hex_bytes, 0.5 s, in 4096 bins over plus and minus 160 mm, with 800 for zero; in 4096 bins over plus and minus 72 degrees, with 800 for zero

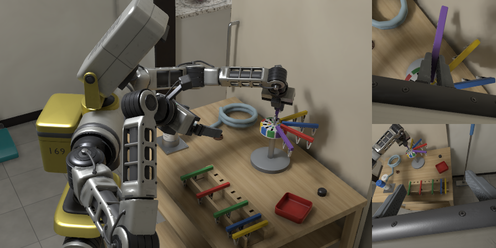R 38 690 1050, 63 55 55, 64 5 -77, 110. L 353 1024 1657, 19 85 49, 93 0 -36, 11. Base. Camera 1236, 0 55 83, 100 -1 0

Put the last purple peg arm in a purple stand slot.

8008008008008008000007C380E8507FE8147FDFFF800800800
